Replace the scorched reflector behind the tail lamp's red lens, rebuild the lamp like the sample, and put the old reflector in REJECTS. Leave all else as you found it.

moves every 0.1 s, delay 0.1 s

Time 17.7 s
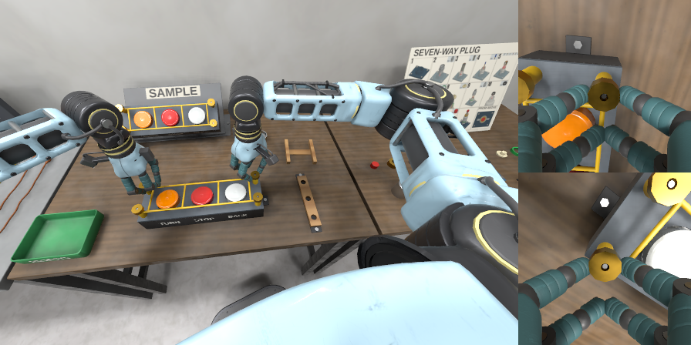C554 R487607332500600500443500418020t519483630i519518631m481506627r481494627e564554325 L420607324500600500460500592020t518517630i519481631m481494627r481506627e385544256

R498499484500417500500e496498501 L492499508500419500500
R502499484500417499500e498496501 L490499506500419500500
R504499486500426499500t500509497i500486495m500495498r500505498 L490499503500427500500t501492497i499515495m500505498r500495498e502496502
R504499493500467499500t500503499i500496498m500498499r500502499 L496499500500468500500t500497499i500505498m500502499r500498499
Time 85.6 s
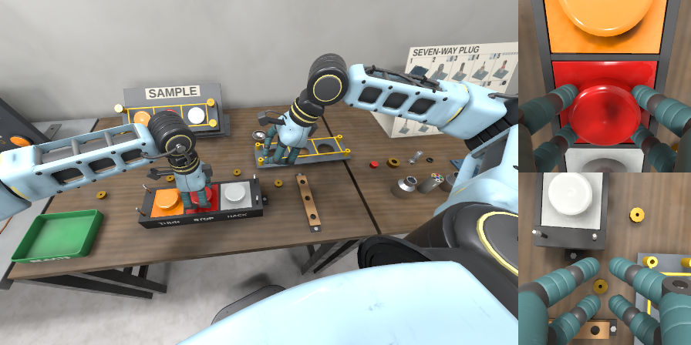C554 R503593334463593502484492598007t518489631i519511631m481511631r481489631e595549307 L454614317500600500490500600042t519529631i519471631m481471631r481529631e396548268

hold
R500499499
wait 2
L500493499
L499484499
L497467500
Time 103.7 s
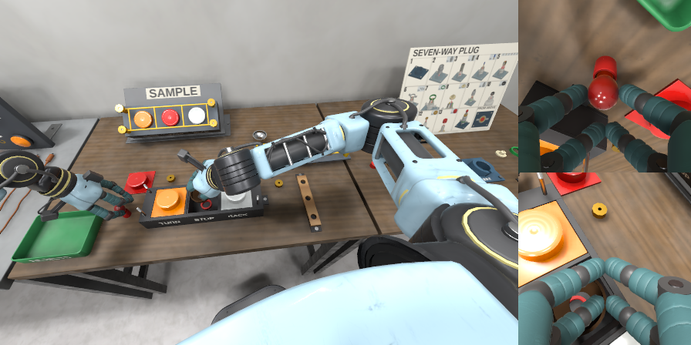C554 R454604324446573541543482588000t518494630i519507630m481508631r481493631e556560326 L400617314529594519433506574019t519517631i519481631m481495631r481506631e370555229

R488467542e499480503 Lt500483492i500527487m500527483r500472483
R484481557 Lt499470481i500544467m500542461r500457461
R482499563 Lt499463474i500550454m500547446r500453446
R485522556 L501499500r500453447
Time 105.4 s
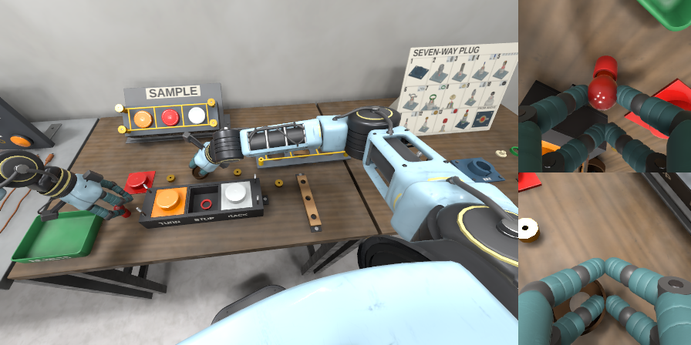C554 R446620352446573541543482588000t518494630i519507630m481508631r481493631e552567326 L400617314529594519433506574016t519514629i519482630m481496631r481505631e370555229

Rt500499500i500500499m500499499r500501499
Rt500493501i500506501m500505500r500495500
Rt500490501i500509501m500509500r500491500
Ri500509501r500491500
R501498499
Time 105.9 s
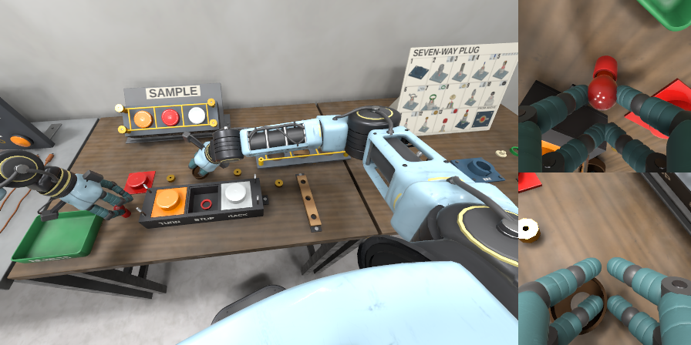C554 R446620352446573541543482588011t518486631i519513631m481513631r481487631e552567326 L400617314529594519433506574016t519514629i519482630m481496631r481505631e370555229

R501491499t500498500
R503482501499501499500t500494500i500506500m500506500r500494500
R514476510495508495500t500483500i500517500m500517500r500483500e501482504
R528476521490515490500t500483500i500517500m500518500r500483500e500476505
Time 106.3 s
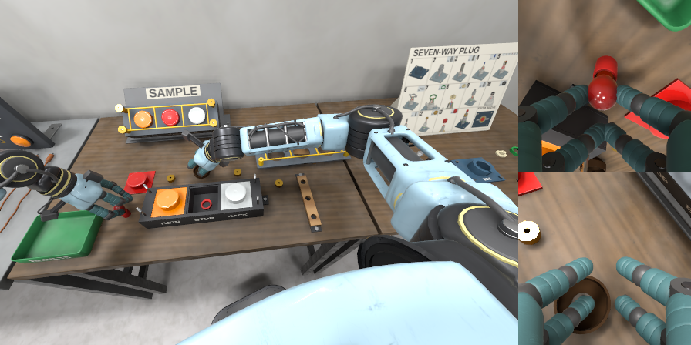C554 R446617352446573541543482588020t518482631i519518631m481517631r481482631e552566326 L400617314529594519433506574016t519514629i519482630m481496631r481505631e371555229

R542481532486521486500
R552489539483524484500
R557494543481525484500m500503500 Lt500466478i500550453
R559497544480526486500
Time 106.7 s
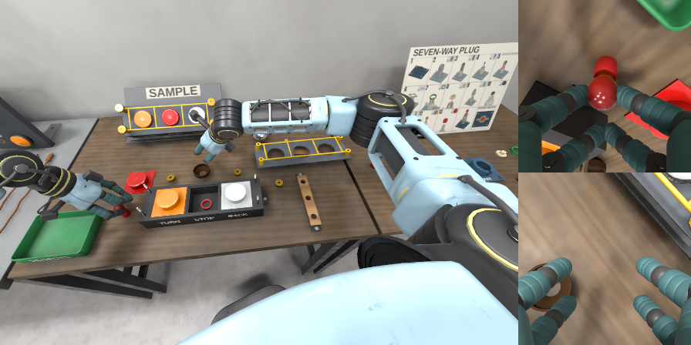C554 R460611363467586539560488579052t518466631i519534631m481534631r481466631e554558327 L400617314529594519433506574016t519514629i519482630m481496631r481505631e371555229

R560498545479526487500
R560498546478526488500e490492502
R560499546477526489500e485492501
R558501544477526491500e476493502
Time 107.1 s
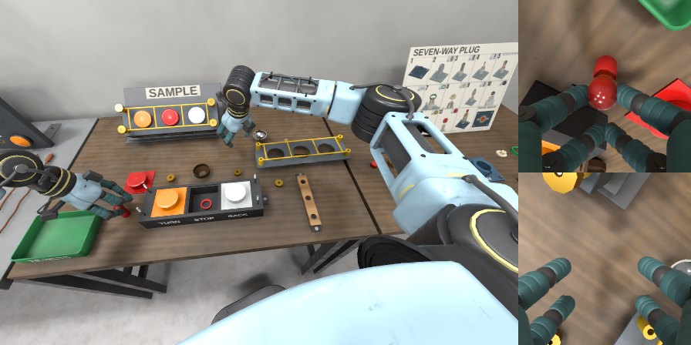C554 R479611377489597523579494561053t518465631i519535631m481535631r481466631e552556328 L400617314529594519433505574016t519514629i519482630m481496631r481505631e370555229

R547510535480523493500
R533517524484519495500
R519516512490512497500
R510511504
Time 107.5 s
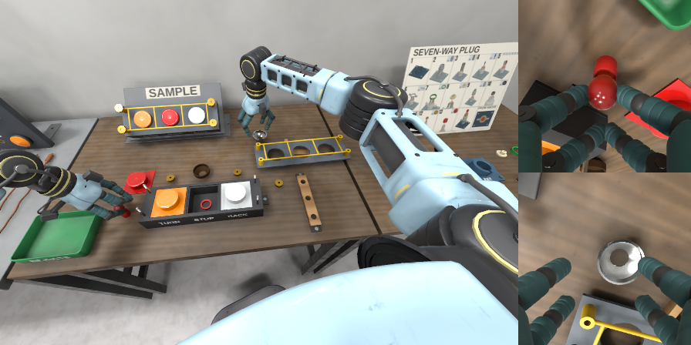C554 R493614387499600503591500541053t518465631i519535631m481535631r481465631e544556328 L400617314528594519433505574016t519514629i519482630m481496631r481505631e370555229

hold
hold
R502500499
hold
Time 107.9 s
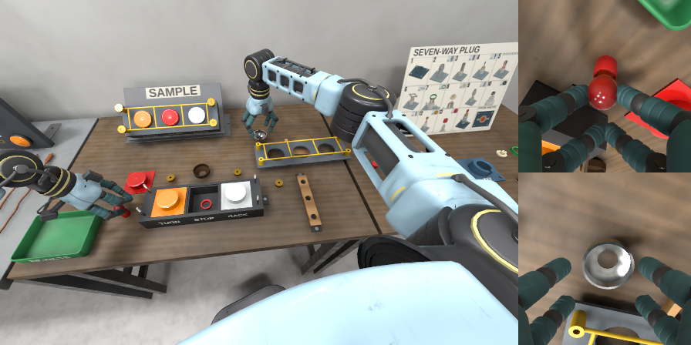C554 R495616388500600500593500538053t518465631i519535631m481535631r481465631e543556328 L400617314529594519433505574016t519514629i519482630m481496631r481505631e370555229

hold
Lt499467479i500550452
hold
R501499498
hold
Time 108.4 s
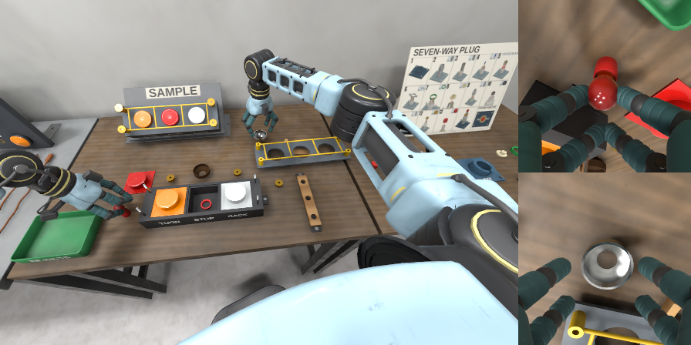C554 R495616388500600500593500538053t518465631i519535631m481535631r481465631e543556328 L400617314529594519433506574016t518515629i519482630m481496631r481505631e370555229

hold
hold
R502508500
R502515502
R502520502
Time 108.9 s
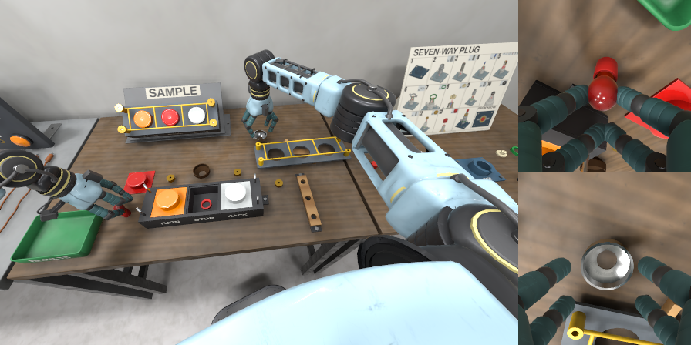C554 R495618389500600500593500538053t518465631i519535631m481535631r481465631e542557328 L400617314529594519433505574016t518515629i519482630m481496631r481505631e370555229

R501518501
R501512500
Rt500506500i500494500m500494500r500506500
R501503499t500512500i500488500m500488500r500512500
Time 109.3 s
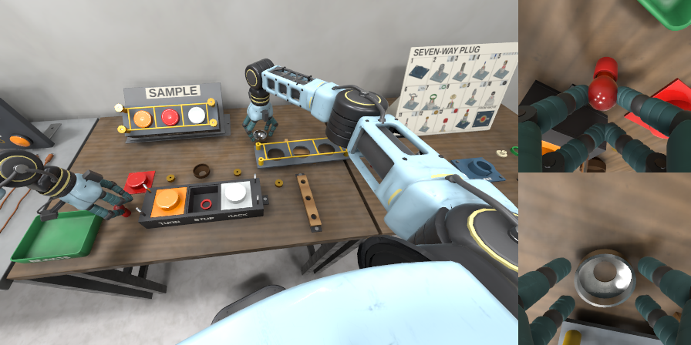C554 R495623389500600500593500538051t518466631i519534631m481534631r481466631e541559327 L400617314529594519433506574016t518515629i519482630m481496631r481505631e370555229

Ri500488500m500488500r500512500
Rt500503499i500495499m500495499r500505499
Rt500504498i500492498m500492498r500507498
Rt500508497i500487496m500487496r500512496 Lt501467479i499550451
Rm500488497
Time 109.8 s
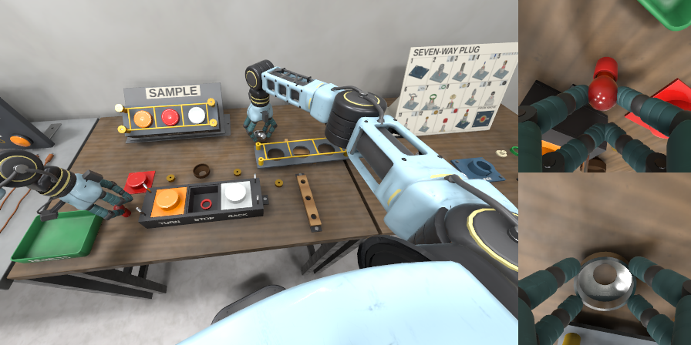C554 R495624389500600500593500538037t518473631i519527631m481527631r481473631e541559327 L400617314529594519433506574016t518515629i519482630m481496631r481505631e370555229

Rr500512497
hold
hold
R501496499
R501489498500499500500
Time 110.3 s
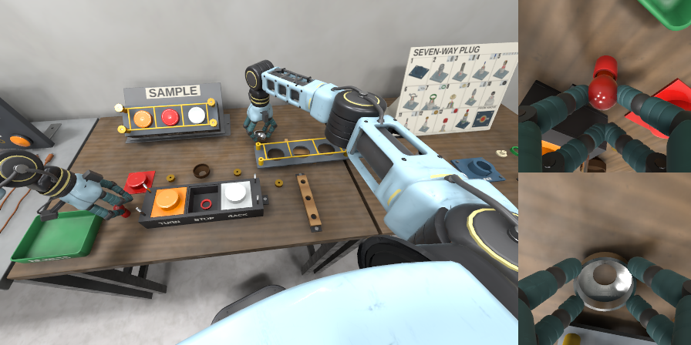C554 R495624389500600500593500538036t518474630i519526631m481527630r481474630e541559327 L400617314529594519433506574016t519515629i519482630m481496631r481505631e370555229

R499471495500492500500
R496453489500484500500
R488445475500477500500
R480446460500473500500e517478502
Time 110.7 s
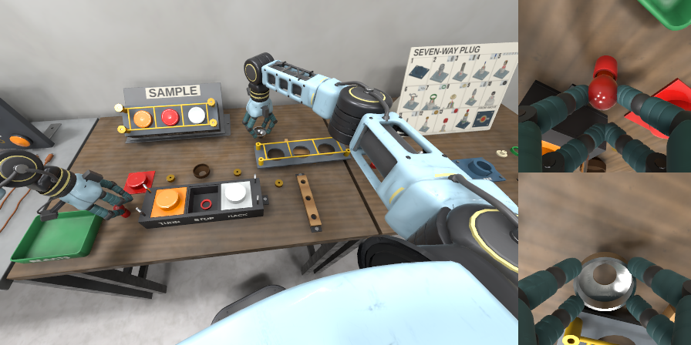C554 R494614387500600500588500547036t518474630i519526631m481527630r481474630e544555328 L400617314529594519433506574016t519515629i519482630m481496631r481505631e370555229

R472460446500471500500e515484501
R467475436499470500500e510491500
R464488429499469500500e504498500
R462494427499469500500e497500500
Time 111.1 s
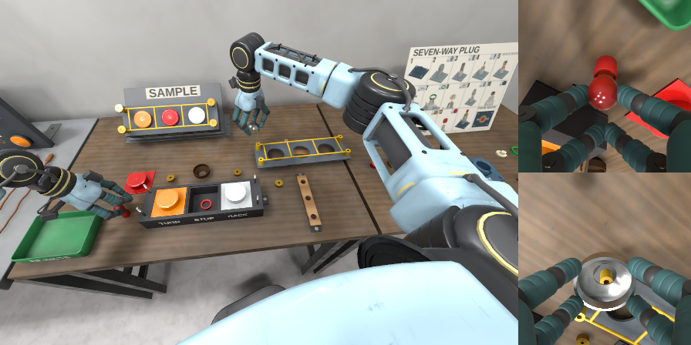C554 R486603374500600501572499569036t518474630i519526631m481527630r481474630e549551328 L400617314529594519433506574016t519515629i519482630m481496631r481505631e370555229

R462498426499469500500
R461499426499469500500
R461499425499469500500
R461500425499469500500 Lt500467480i499550450
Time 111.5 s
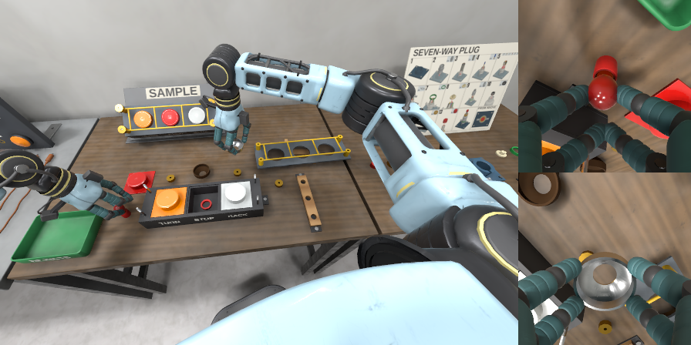C554 R472601349500600501541499591036t518474630i519526631m481527630r481474630e545552328 L400617314529594519433506574016t519515629i519482630m481496631r481505631e370555229

R461500425499469500500
R463504428498470500500e464500496
R469516440499472500500e468505495
R478527455499475500500
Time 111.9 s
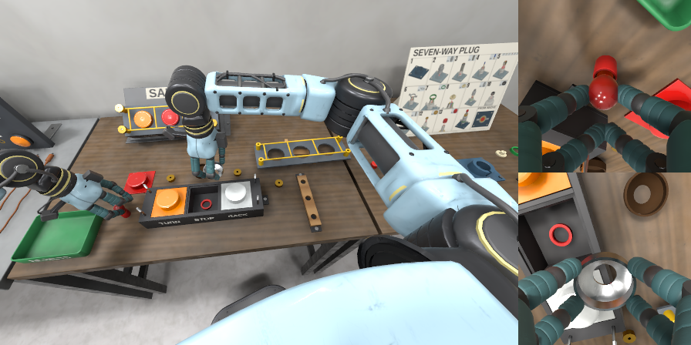C554 R460602326500600501509499600036t518474630i519526631m481527630r481474630e535552327 L400617314529594519433506574016t519515630i519483630m481496631r481505631e371555229

R487527473499483501500
R495519486
R499510495
hold
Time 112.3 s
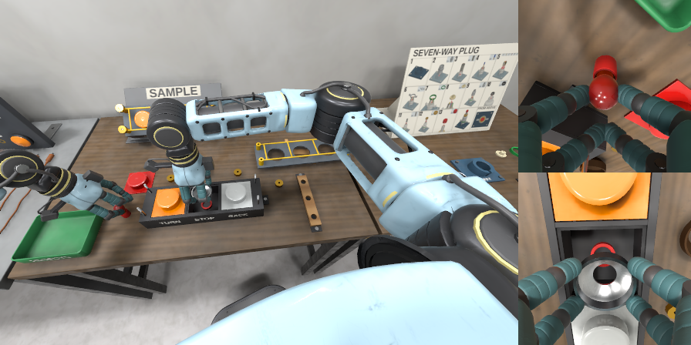C554 R455610317500600500490500600036t518474630i519526631m481527630r481474630e531556326 L400617314529594519433506574016t519515630i519483630m481496631r481505631e371555229

R501501499
hold
R501499499500500500500
hold
R501501500
R502510500
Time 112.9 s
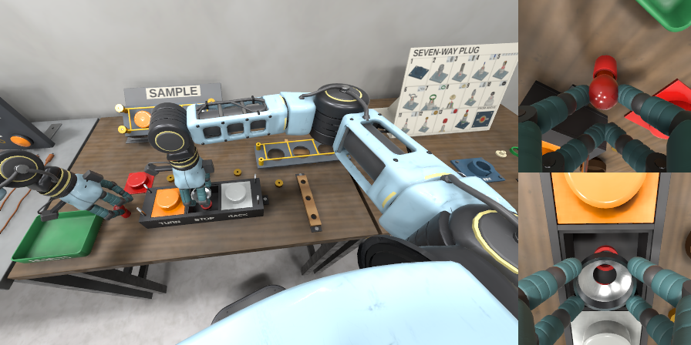C554 R455610317500600500490500599036t518474630i519526631m481527630r481474630e531556326 L400617314529594519433506574016t519515630i519483630m481496631r481505631e371555229

R502520500
R502523500
R501521500
R501515499
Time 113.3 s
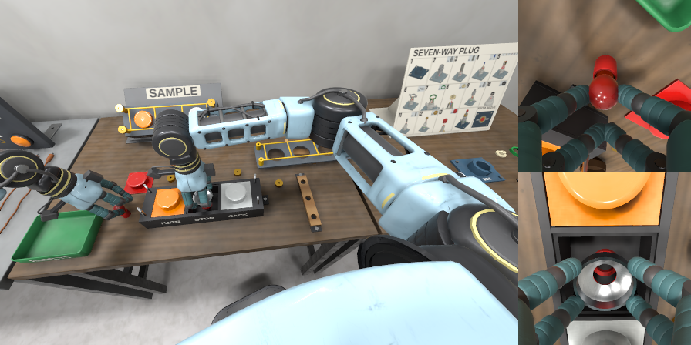C554 R455616317500600500490500599036t518474630i519526631m481527630r481474630e531559326 L400617314529594519433506574016t519515630i519483630m481496631r481505631e371555229

R501510499
hold
Rt500506499
hold
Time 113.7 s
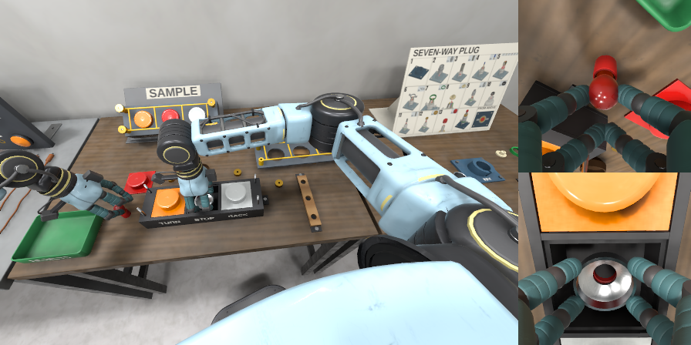C554 R455619317500600500490500599036t518474630i519526631m481527630r481474630e531560326 L400617314529594519433506574016t519515630i519483630m481496631r481505631e371555229

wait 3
R502500500
hold
hold
R501499500t500503500i500494499m500494499r500506499
R501498500t500499500i500499500m500499500r500499500
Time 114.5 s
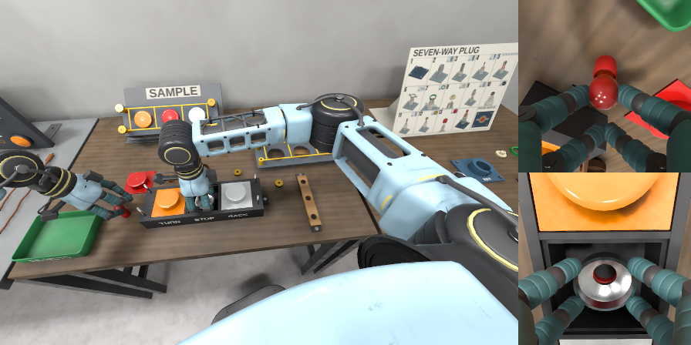C554 R455620317500600500490500599036t519474630i519526631m481527630r481474630e531560326 L400617314529594519433506574016t519515630i519483630m481496631r481505631e371555229

Rt500498500i500502500m500502500r500498500
Rt500496500i500504500m500504500r500496500
Rt500496500i500505500m500505500r500496500 L501495499
R501498500r500497500 L502489499
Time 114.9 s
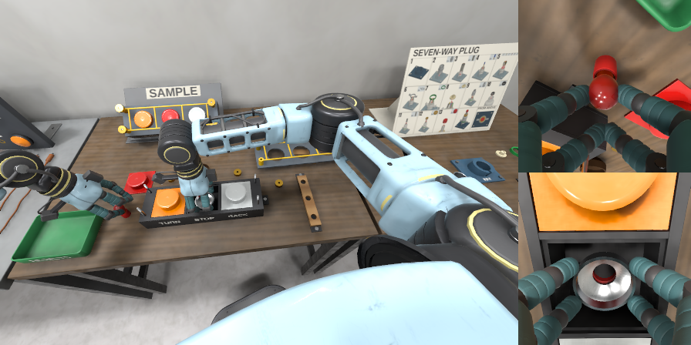C554 R455619318500600500490500599042t519471631i519529631m481529631r481471631e531560326 L400617314529594519433506574016t519515630i519483630m481496631r481505631e371555229

R501492499m500504500r500497500 L505470500501500500500
R502482500t500494500i500507500m500508500r500493500 L512452501502500499500
R507464503t500481500i500521500m500522500r500482500 L527441503
R516449508t500472500i500529500m500529500r500472500e505488503 L544442503502500499500e503480511
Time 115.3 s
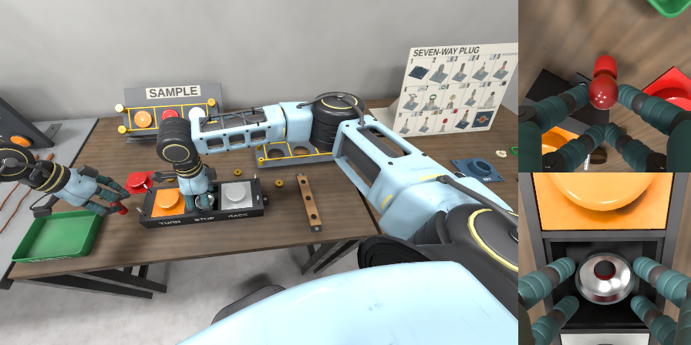C554 R455617318500600500490500599048t519468631i519532631m481532630r481468631e531559326 L401610314529594520433505574016t519515630i519483630m481496631r481505631e370553228

R532448519t500475501i500530500m500529500r500470500e530475507 L561455505503500499500
R547458529500499500500t500482500 L573471507
R559474538i500510499 L581486508503500499500
R566486542m500503500 L584494508503501499500
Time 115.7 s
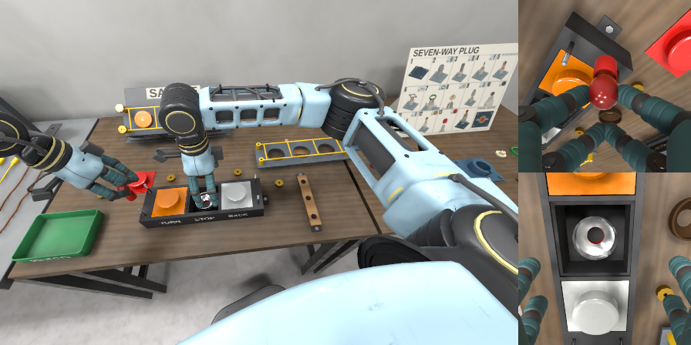C554 R465601324499600500489500599112t519436632i519564631m481565631r481436631e544552328 L421594316529593523433503574016t519515630i519483630m481496631r481505631e373547236

R569495544r500499500 L585499507503501499500
R570498544 L582505507503500499500
R570500544e557497487 L569521505503500499500
R571500544 L553536503503500498500e520511531
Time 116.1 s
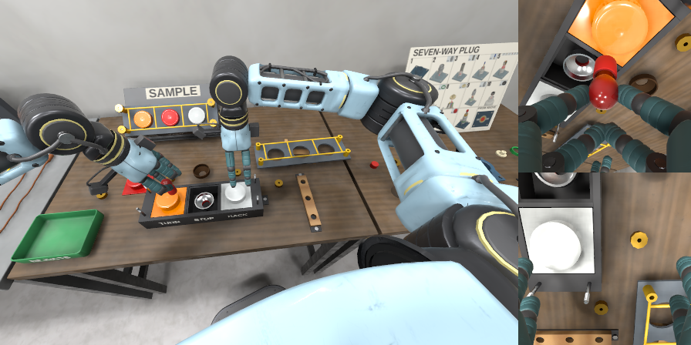C554 R486599338499600500489500599112t519434631i519566631m481566631r481434631e564551325 L446594319530592525433501574016t519515630i519483630m481496631r481505631e379546250

R570500544500499499500 L532537501
R569499544 L515529500
R569501543 L505517499
R568504542
